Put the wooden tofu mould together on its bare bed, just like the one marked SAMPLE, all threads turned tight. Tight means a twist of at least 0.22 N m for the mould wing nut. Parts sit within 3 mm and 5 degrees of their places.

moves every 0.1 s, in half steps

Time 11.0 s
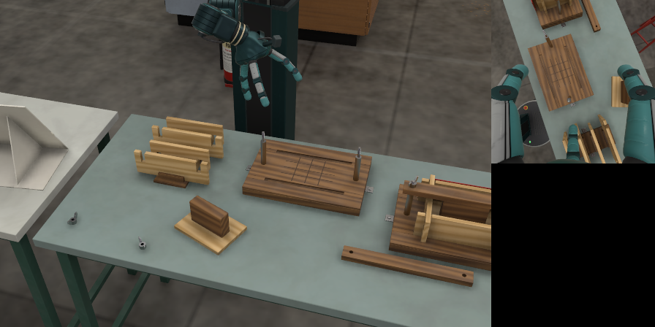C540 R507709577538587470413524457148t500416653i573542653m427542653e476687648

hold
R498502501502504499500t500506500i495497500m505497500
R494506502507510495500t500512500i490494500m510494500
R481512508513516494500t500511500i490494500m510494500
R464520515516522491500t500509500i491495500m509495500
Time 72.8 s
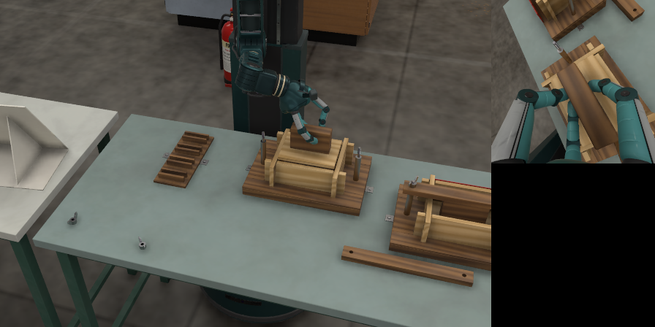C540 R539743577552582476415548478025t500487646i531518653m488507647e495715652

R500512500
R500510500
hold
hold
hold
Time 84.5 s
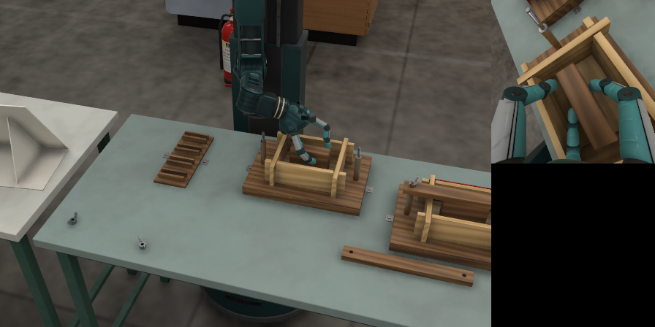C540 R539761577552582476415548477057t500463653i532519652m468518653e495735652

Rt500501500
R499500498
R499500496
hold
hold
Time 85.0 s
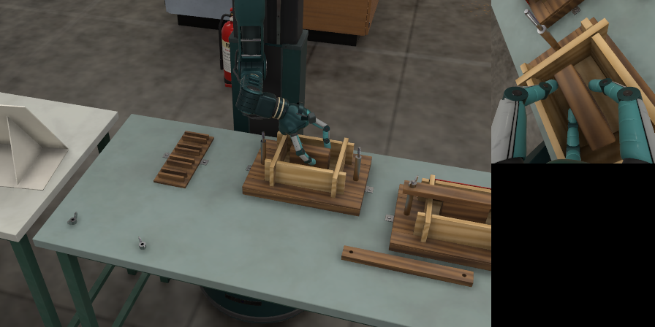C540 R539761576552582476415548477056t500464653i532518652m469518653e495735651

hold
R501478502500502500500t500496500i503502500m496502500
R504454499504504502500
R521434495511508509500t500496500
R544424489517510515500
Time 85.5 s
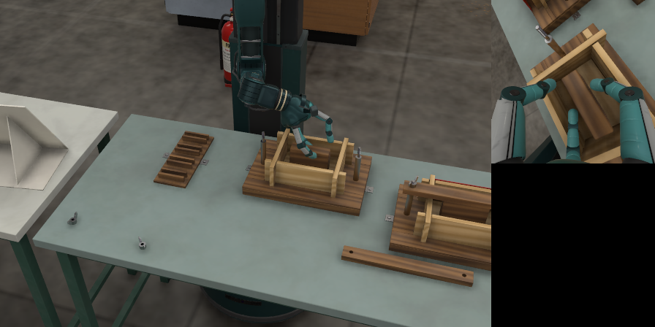C540 R540753576549584477413546482063t500460653i535520652m465520653e494736648

R566428476519506516500
R582442460516500516500
R586454445512496514500
R582462436510492515500
R577466428507492514500
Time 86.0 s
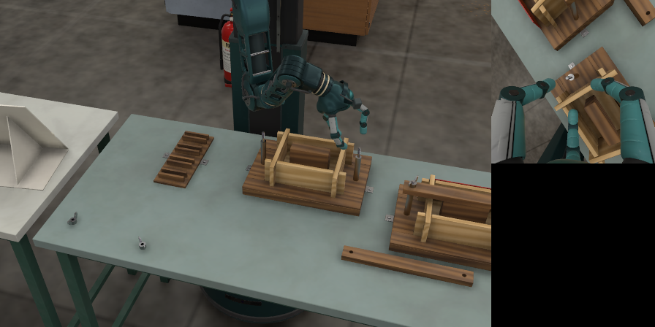C540 R560738565535593489407533487065t500459653i535520652m465520653e503735613

R570468422506492515500
R567472417503492515500
R566474416503492515500
R565478414503492515500
R562478411503492515500
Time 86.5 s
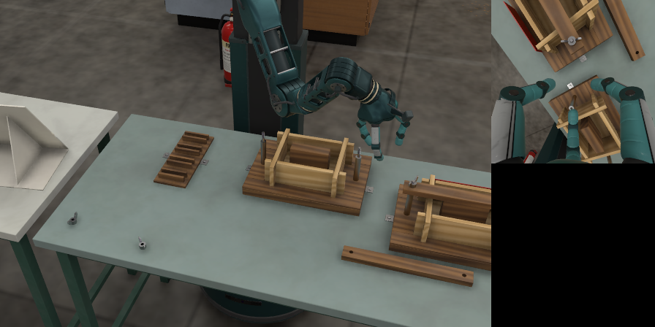C540 R579731543521598496404520481065t500459653i535520652m465520653e522720586

R561478409501494516500
R560480410502496518500
R554484419501496516500
R547486431500498514500
R535490449499500513500
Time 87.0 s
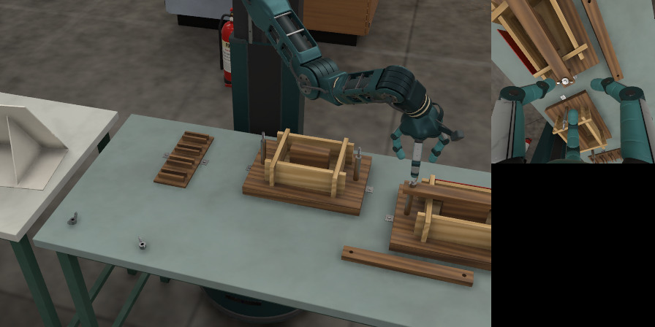C540 R594726522505600500403504477065t500459653i535520652m465520653e538693568

R523492467500500510500
R510496483
hold
hold
hold
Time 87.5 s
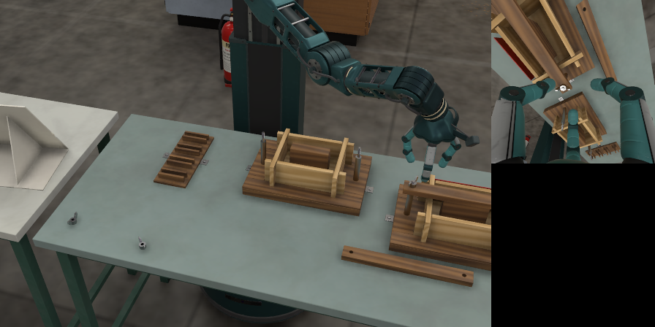C540 R597725517500600500403500477065t500459653i535520652m465520653e542683565

hold
hold
B504500500
B515500499
B531500498
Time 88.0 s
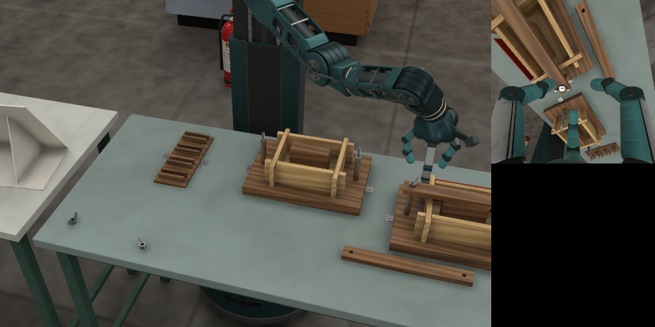C540 R596724516500600499403500477065t500459653i535520652m465520653e541683563

R497504492 B544500498
B549500498
B544500498
B532500498
B515500499
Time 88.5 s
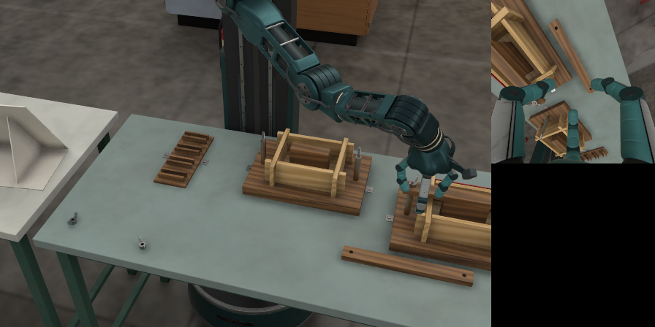C540 R588726491500600501402501478065t500459653i535520652m465520653e534683541

hold
hold
hold
hold
hold
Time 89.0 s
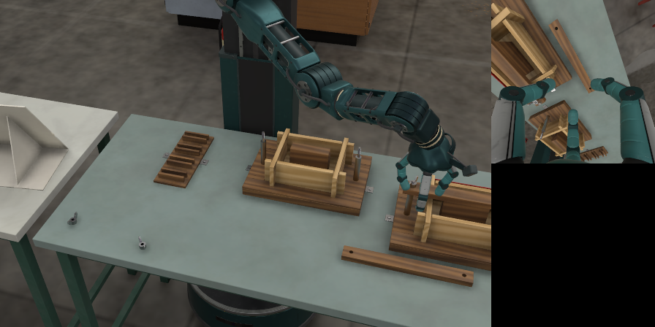C540 R588725493500600500402500478065t500459653i535520652m465520653e534683541

hold
hold
hold
hold
hold
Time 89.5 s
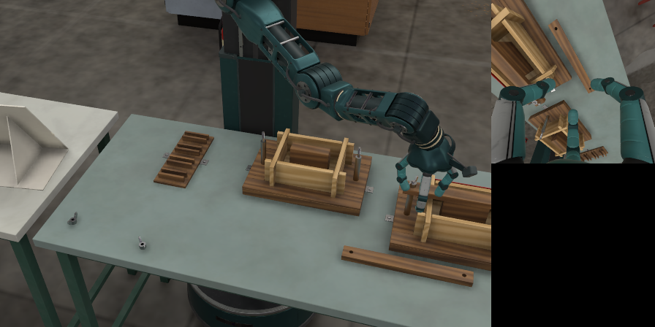C540 R588725493500600500402500478065t500459653i535520652m465520653e534683541

R499508498e500506500
R500518500e500518500
R501530502e500532500
R500542500e500542500
R500552500e498548501
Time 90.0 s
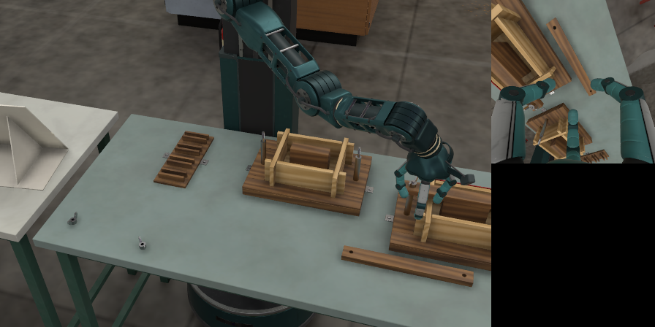C540 R588731493500600500402500478065t500459653i535520652m465520653e534689541

R499554498e498548501
R500548500e500546500
R500544500e500544500
R500542500e500544500
R500544500e500544500
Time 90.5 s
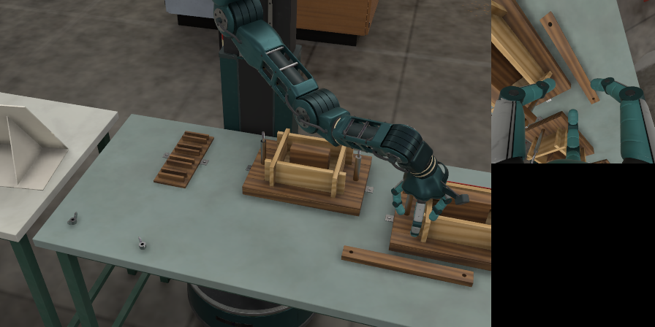C540 R588743493500600500402500478065t500459653i535520652m465520653e534702541

R500542500e500544500
R500542500e500544500
R500542500e500544500
R500542500e500544500
R498538501e500542500
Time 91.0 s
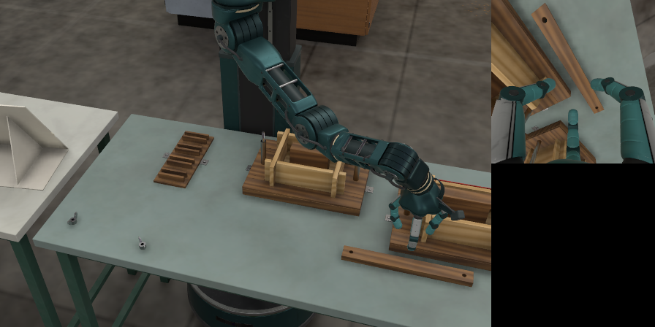C540 R588756492500600500402500478065t500459653i535520652m465520653e534714541

R498526501e502534499
R500512500e502518499
hold
hold
hold
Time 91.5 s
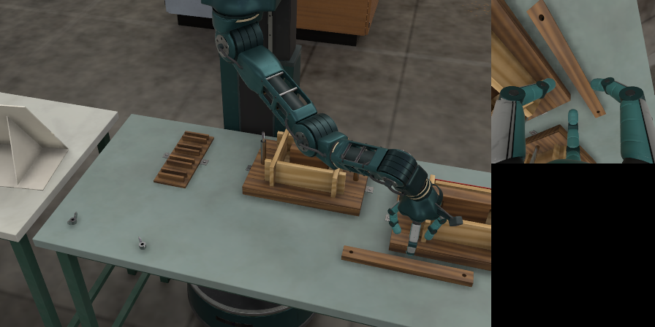C540 R588760493500600500402500478065t500459653i535520652m465520653e534718541

hold
R499518498
R499534498
R499546498502502499500
R499550498
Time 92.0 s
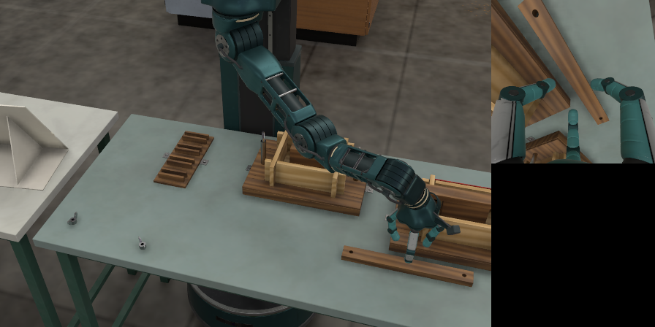C540 R588767492501600501402501479065t500459653i535520652m465520653e533720541

R499544498500500500500
R498528501498498501500
R500512500
hold
hold
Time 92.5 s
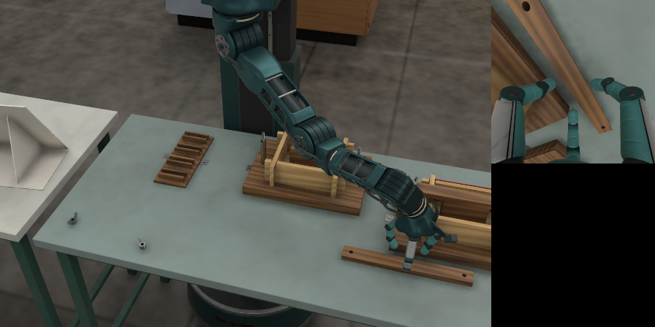C540 R588772492500600500402500478065t500459653i535520652m465520653e533721542

hold
R500518500
R498534501
R498536501
R500528500
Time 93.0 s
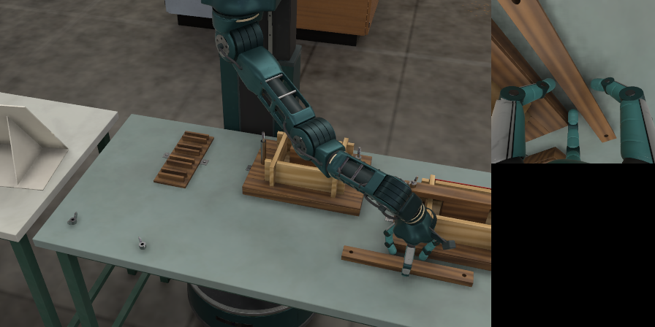C540 R588778492500600500402500478065t500459653i535520652m465520653e532722542

R500516500
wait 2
Rt500503500i498499500m503498500
Rt500509500i493496500m508496500
Rt500513500i490494500m511494500
Rt500502499i499499500m502499499
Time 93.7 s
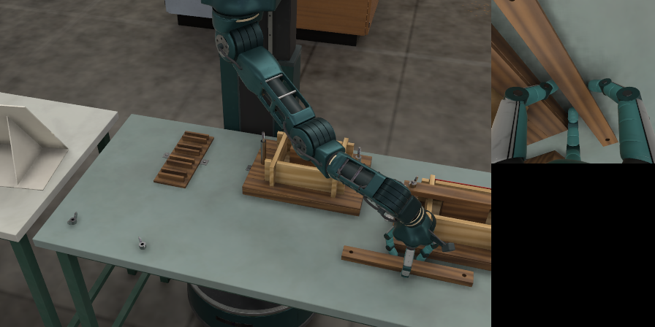C540 R588780492500600500402500478051t500467653i530517652m471517653e532722542

Rt500506498i492495498m509495497
Rt500512495i483490493m516491493
Rt500519493i476486489m523487489
hold
Rm516491492
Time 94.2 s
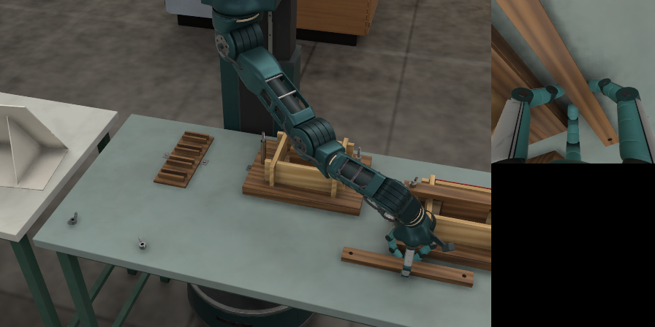C540 R588780492500600500402500478036t500478649i531518652m481511649e532722542

Rt500508497
Rm512493494
hold
R500494500
R500486500e500488500
R500476500e500474500
R500466500e500464500
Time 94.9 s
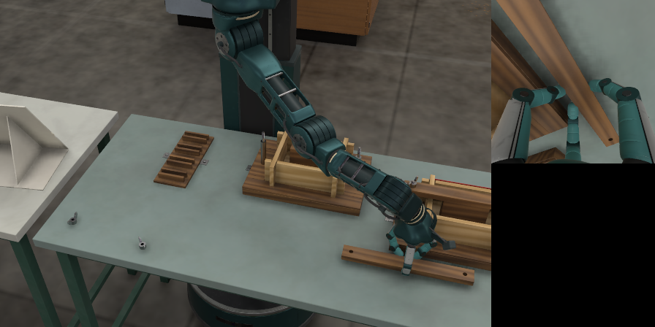C540 R588777492500600500402500478036t500478649i531518652m482510649e532720542

R498458501e500462500
R498448501e500460500
R500448500e500458500
R500454500e500460500
R500460500e500460500
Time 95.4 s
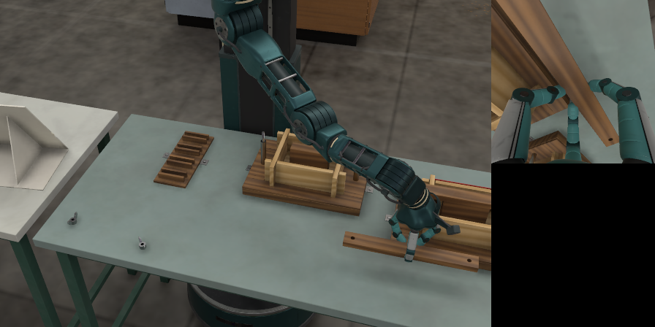C540 R588765492500600500402500478036t500478649i531518652m482510649e532709542

R500460500e500460500
R500460500e500460500
R500462500e500462500
R500462500e500462500
R500462500e500462500
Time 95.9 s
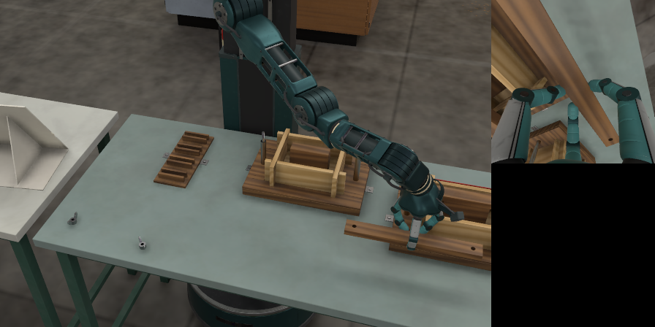C540 R588754492500600500402500478036t500478649i531518652m482510649e532699542

R500460500e500462500
R498460501e500464500
R498462501e500462500
R500460500e500460500
R500462500e500462500
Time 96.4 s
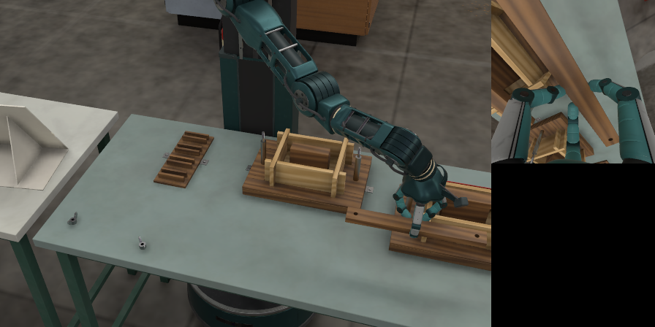C540 R588744492500600500402500478036t500478649i531518652m482510649e532688542

R500464500e500462500
R500462500e500462500
R500460500e500462500
R498460501e500464500
R498460501e500462500
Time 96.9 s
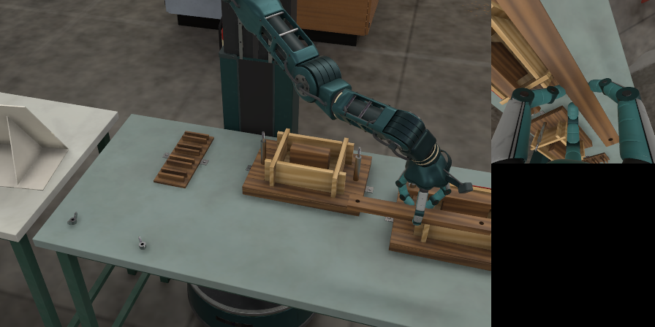C540 R588734492500600500402500478036t500478649i531518652m482510649e532678542

R500462500e500460500
R500462500e500460500
R500460500e500460500
R500460500e500460500
R500462500e500462500
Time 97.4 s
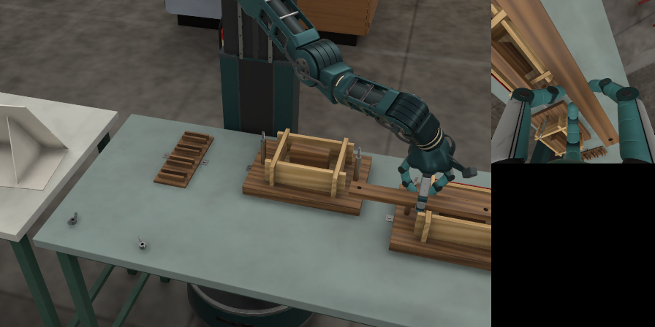C540 R588724492500600500402500478036t500478649i531518652m482510649e532668542

R500468500e500464500
R498478501e498468501
R498488501e498480501
hold
R500498500
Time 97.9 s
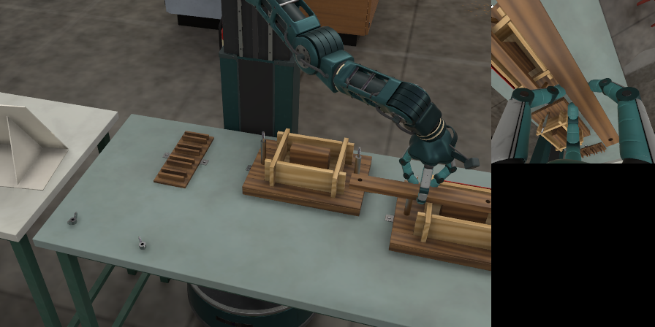C540 R588719492500600500402500478036t500478649i531518652m482510649e532661542

hold
hold
hold
R489504520502498503500
R475514541506498505500
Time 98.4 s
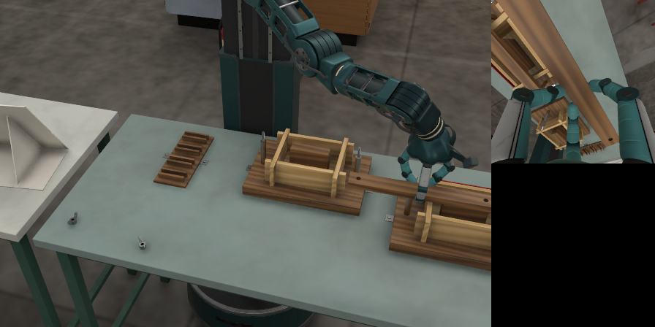C540 R586720495498600502403499477036t500478649i531518652m482510649e532663543

R461524566509498506500
R450526583511496505500
R445526593509496506500
R442526596506498505500
R442524596
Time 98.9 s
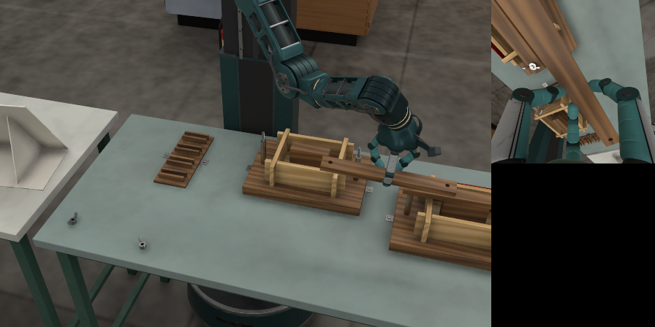C540 R573726518494600508403497475036t500478649i531518652m482510649e523687557

R444524595
R444522595
R443520597500500500500
R442518596497502499500
R442518596496502498500
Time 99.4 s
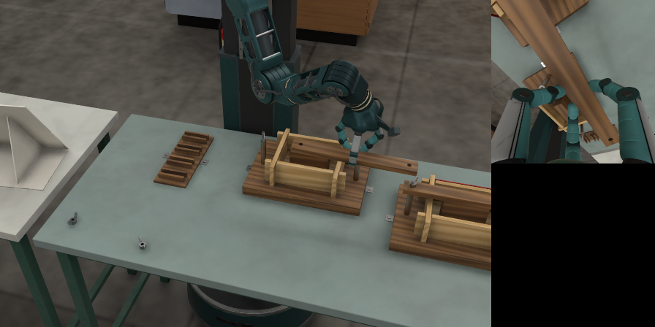C540 R557732543495600506403497476036t500478649i531518652m482510649e508704579

R442518596495502496500
R442518596493502497500
R442518596492504498500
R443518593492504498500
R447520585492502498500
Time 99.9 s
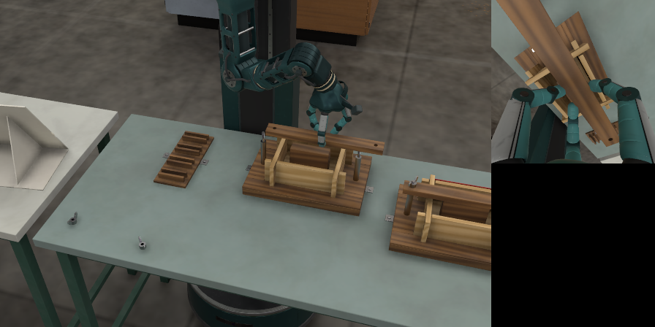C540 R542737568498600498402498479036t500478649i531518652m482510649e488711605

R453522573492502498500
R468522552493502500500
R483518529494500502500
R494510512
hold
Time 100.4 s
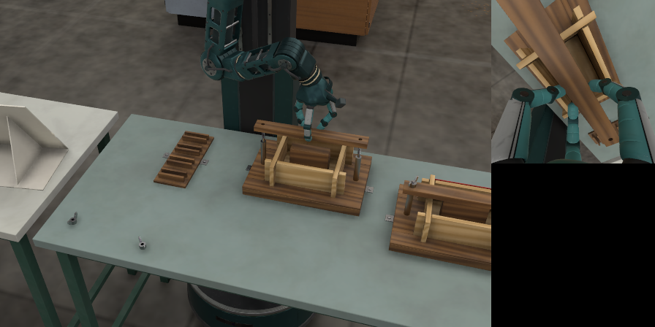C540 R535741578498600493402497479036t500478649i531518652m482510649e473709617

hold
hold
R500500500
R500504500503500501500
R502508499506500498500
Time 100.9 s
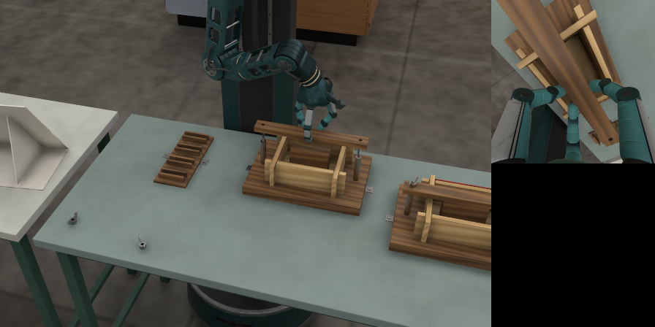C540 R536742578498600494402497479036t500478649i531518652m482510649e473709617

R502508499
R500508500
R498510501
R498510501
R500508500
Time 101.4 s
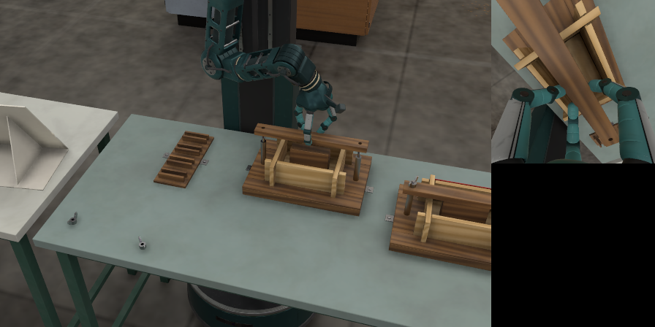C540 R536744578499600496402498479036t500478649i531518652m482510649e473709618

R500508500
R500510500
R500510500
R500510500
R500508500
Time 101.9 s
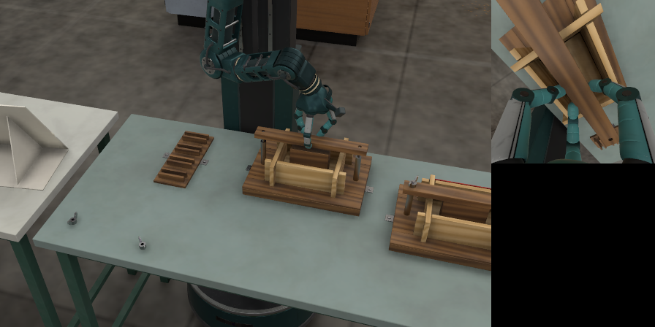C540 R536747578499600496402498479036t500478649i531518652m482510649e472709619

R500508500
R500510500
R500510500
R500510500
R500510500
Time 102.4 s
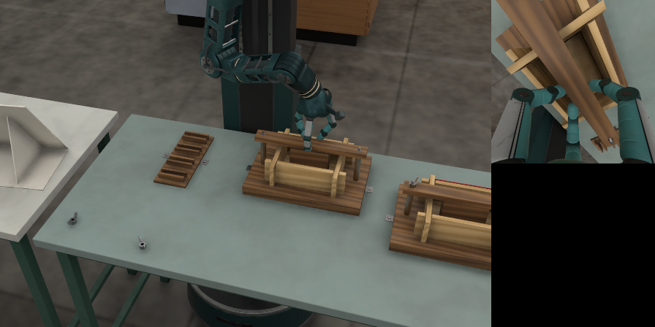C540 R536750578499600496402498479036t500478649i531518652m482510649e472709619

R498510501
R498508501
R500508500
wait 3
Rt500504498i477487491m509495496
Rt500493501i489494496m497502500
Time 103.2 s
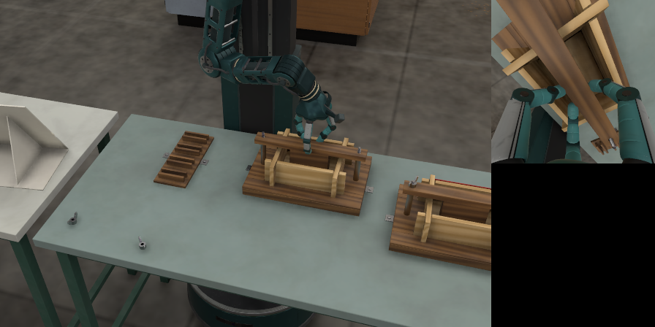C540 R536752578499600495402498479036t500478649i531518652m482510649e471708620

Rt500480503i503502499m483510503
Rt500476504i509505500m478513504
Rt500479502i511506500m478513503
Rt500491500m489506501
Rt500498500i503502500m497502500
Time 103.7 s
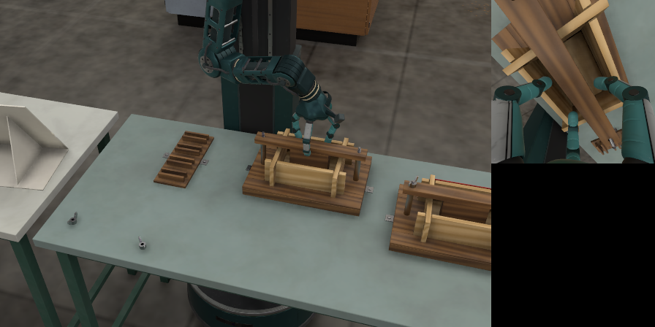C540 R536752578499600495402498479078t500452652i540523652m459524652e471708620

hold
Ri499499500
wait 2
R500478500t500506500i496498500m505497500
R500456500498496501500t500511500i491495500m510494500
R495448496496484505500t500512500i490494500m510494500
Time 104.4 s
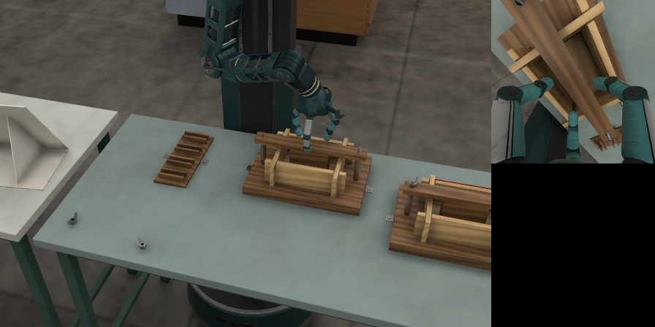C540 R536748578499600495402498478068t500458653i537522652m463521652e472709619

R489454491494472509500t500512500i490494500m510494500
R476462480488468511500t500512500i490494500m511494500
R462470470482470512500t500505500i491495500m506497500
R451480464479474515500t500505500i496498500m505497500
R442492458475476517500t500501500i499500500m501499500
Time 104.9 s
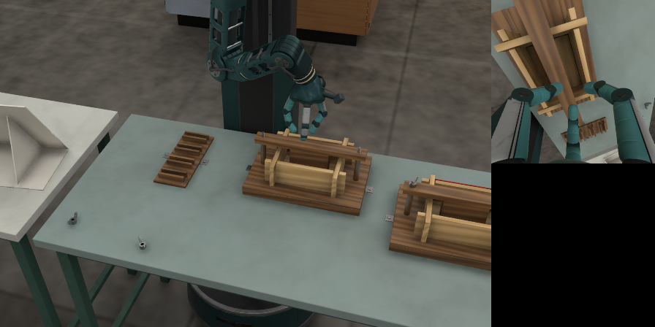C540 R528738571492598480412484455039t500472653i524514652m475514653e476710617

R434504453475480520500t500505498i497498498m505497498
R430512448474482523500t500501500i498499500m502499500
R428518448477480526500t500503499i497498499m503498499
R425524447480480528500t500505499i495497499m506497498
R424528450486480529500t500499501i500500501m499500501
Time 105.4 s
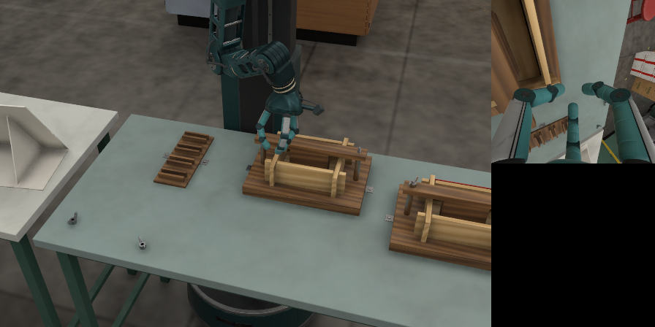C540 R508741557479588458428457446030t500477652i521512651m480512651e476709624

R424530453489478530500t500497501m498501501
R423532456492476530500t500496501
R423530458496474529500
R425528465500474529500
R427526468502474528500
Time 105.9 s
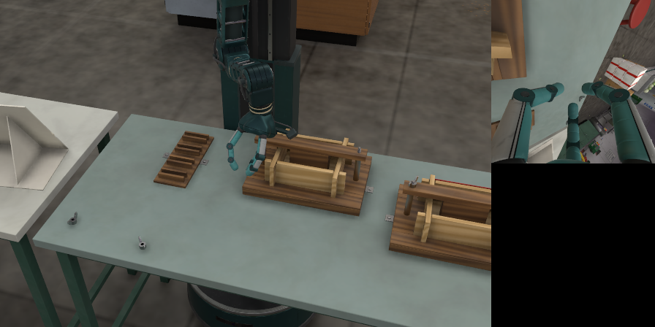C540 R490748546469580448452440436034t500474652i522512653m478513652e482708626

R426524473507472527500
R425520479508472526500
R425516486511472524500
R423512490513472523500
R419506495514474524500
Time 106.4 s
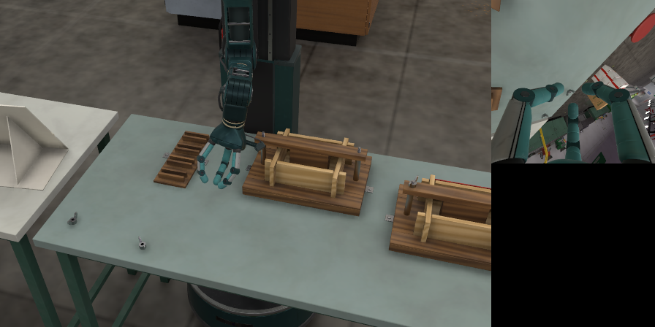C540 R468754540466576445488439422034t500474652i522513653m478513652e488709624

R418504501516474523500
R416500509519474524500
R415498515519476524500
R414494520518478526500
R415492525519480528500
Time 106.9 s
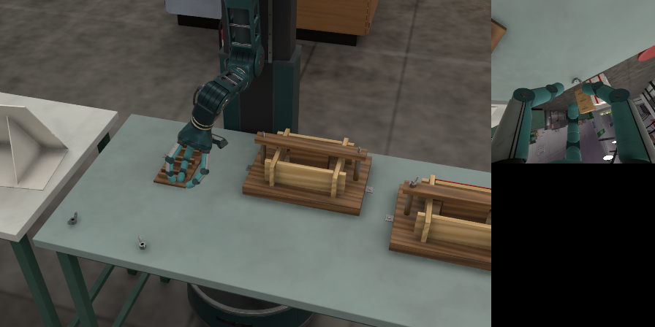C540 R445754543463578449519453414034t500474652i522513653m478513652e492710619

R425490525520484525500
R435490523516488523500
R454494517512492518500
R470496513509494513500
R485498506
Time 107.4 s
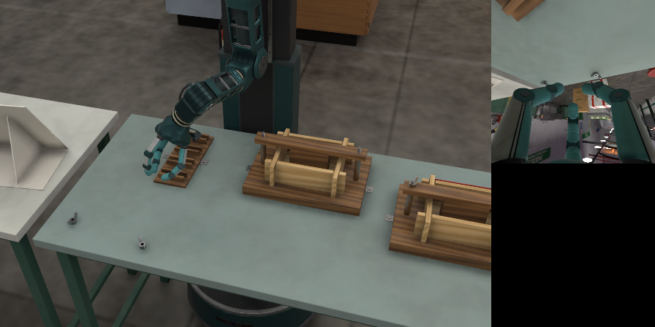C540 R430752549455577455536469412034t500474652i522513653m478513652e494710617

hold
hold
hold
R500504500
R500516500e500518500
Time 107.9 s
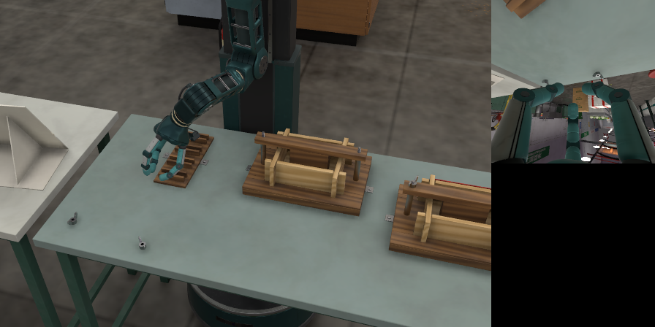C540 R430753549454577455536470412034t500474652i522513653m478513652e494710617

R500532500e500536500
R500546500e500544500
R500552500e501542502
R500548500e501542502
R500542500e500542500
